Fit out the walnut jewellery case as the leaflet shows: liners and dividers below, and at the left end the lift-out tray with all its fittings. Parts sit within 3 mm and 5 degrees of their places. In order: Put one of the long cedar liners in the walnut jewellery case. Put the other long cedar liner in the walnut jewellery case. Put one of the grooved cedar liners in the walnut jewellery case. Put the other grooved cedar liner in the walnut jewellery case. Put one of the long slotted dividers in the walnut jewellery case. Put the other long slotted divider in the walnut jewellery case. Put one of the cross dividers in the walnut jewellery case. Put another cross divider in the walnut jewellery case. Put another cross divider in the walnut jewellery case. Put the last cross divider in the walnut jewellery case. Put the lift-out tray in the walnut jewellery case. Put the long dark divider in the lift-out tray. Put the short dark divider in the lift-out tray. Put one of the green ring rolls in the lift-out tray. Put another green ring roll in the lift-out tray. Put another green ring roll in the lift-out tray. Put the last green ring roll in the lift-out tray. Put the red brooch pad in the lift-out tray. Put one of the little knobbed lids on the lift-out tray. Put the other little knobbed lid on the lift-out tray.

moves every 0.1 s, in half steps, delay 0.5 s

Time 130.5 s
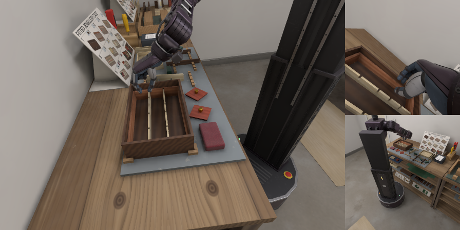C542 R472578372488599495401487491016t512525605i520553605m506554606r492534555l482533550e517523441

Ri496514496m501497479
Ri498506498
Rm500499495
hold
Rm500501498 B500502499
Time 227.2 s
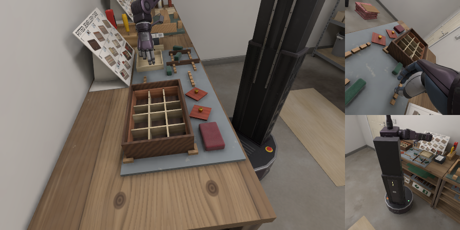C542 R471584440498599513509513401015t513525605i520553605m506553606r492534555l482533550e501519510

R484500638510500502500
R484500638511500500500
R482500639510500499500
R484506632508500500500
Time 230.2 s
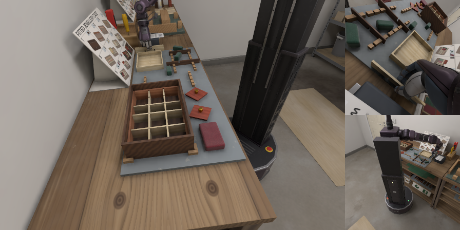C542 R459601519498595531509531405011t513528605i520551606m506551606r492534555l482533550e511516531

R501440499t500507497r500500498l501500498
R501408499m500496498
R503392492t501506498r500500497
R508400462497500500500i500497499l500501499
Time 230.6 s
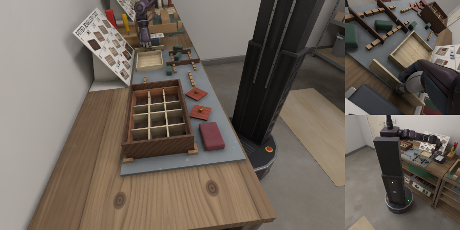C542 R459601517498595531509531405002t513531606i520546606m506546607r492534555l482533550e510516530

R513422425494502500500
R517456392492502500500
R517482375492502500500
R519498368490500501500
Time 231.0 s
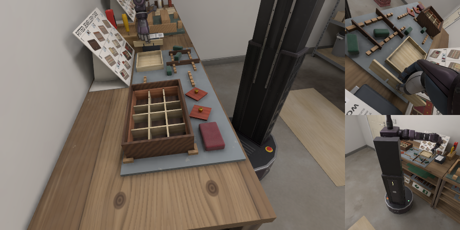C542 R459589517497595531509531405002t512532605i520547606m506546606r492534554l482533548e512509535

R519500368490502501500
R519498368490502501500
R519498368490502501500e469526452
R519500371490500501500e468522448
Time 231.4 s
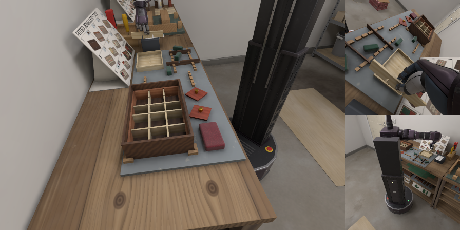C542 R462576502497596528508528404002t513532605i520547606m506546606r492534552l482534547e514502539

R519500371490502501500
R520500372490502501500
R520498369490502501500
R520498369490500501500
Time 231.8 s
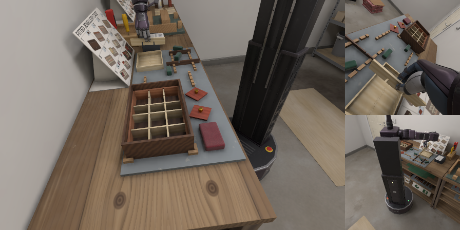C542 R465576477497598522506522403002t513532605i521547606m506546606r492534552l482534547e510507533

R519498371490502501500
R520498369490502501500
R520498372491502503500
R522500371491500503500e488518408
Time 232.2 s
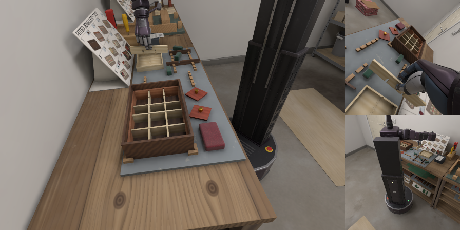C542 R469576452497599516505516401002t513532605i521547606m506546606r492534552l482534547e504512521

R520500372490502501500e492514403
R519498373489502502500
R518500385491502503500
R516508409493500501500
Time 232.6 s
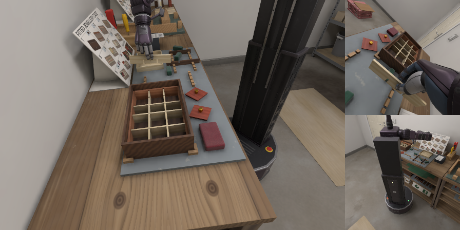C542 R472576426497599510504510401002t513532605i521547606m506546606r492534552l482534547e499518506

R511514438496500501500
R507514469
hold
R504500499499500501500
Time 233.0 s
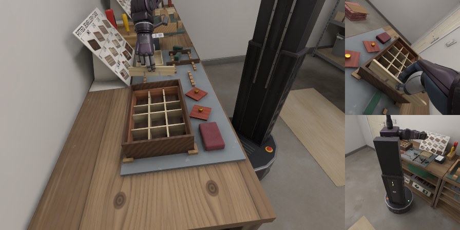C542 R476576401496600504503504400002t513532605i521547606m506546606r492534552l482534547e497521486

hold
hold
hold
hold
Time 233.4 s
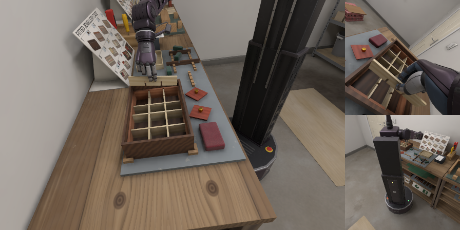C542 R477579390496600501503501400002t513532605i521547606m506546606r492534552l482534547e499524474

R504506502496494498500
R504516502494488497500
R504530502494486497500
R503538500
R504538502
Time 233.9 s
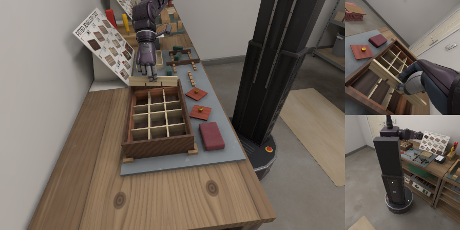C542 R477579390495600501503501400002t513532605i521547606m506546606r492534552l482534547e499524474

R504528502499500501500
R506520500
R504516499500500503500
R504514499
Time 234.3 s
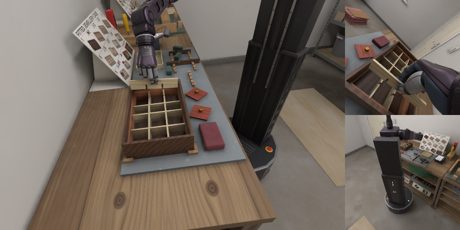C542 R478583390497600497510498401002t513532605i521547606m506546606r492534552l482534547e500526474

R504510499501500499500
R506508500500500494500
R503508500502500493500
R501510499505500493500
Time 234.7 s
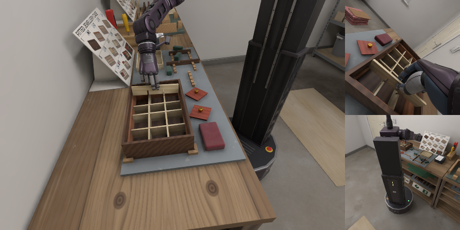C542 R478588390497600497511497401002t513532605i521547606m506546606r492534552l482534547e502530473

R499512496510500493500i499496498m500497499r500501499l500500499
R502518496513500496500
R504522496513500499500
R504518496
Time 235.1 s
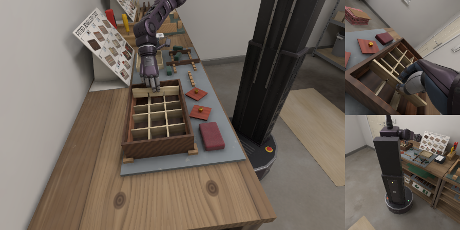C542 R478591390499600497511497401002t513532605i520547606m506546606r492534552l482534547e503531472

R504508496504500502500
R504502496
R503502494
hold
